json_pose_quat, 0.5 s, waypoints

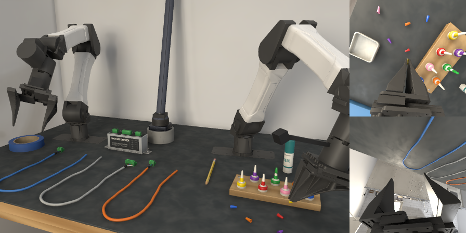R 313 -300 924, 60 3 -80, -43 85 -29, 75. L 411 417 849, 8 -31 -95, -97 -24 0, 4. Camera 1025 323 1169, -94 -25 -25, -25 97 0
{"right": {"position": [0.313, -0.300, 0.924], "rotation": [0.307, -0.260, 0.913, -0.072], "gripper": 0.075}, "left": {"position": [0.411, 0.417, 0.849], "rotation": [0.100, 0.777, -0.608, 0.131], "gripper": 0.004}}

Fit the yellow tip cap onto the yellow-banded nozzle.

{"left": {"position": [0.384, 0.384, 0.859], "rotation": [-0.024, 0.656, -0.754, -0.021], "gripper": 0.000}}
